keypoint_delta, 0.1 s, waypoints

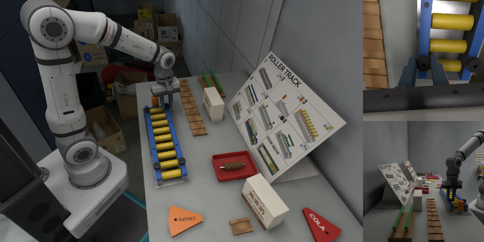R -69 615 739, 1 100 0, -93 0 -36, 23. Base. Camera 683, -1 69 72, 100 1 0

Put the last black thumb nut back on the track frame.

R501500501488500469510499532 B500500500
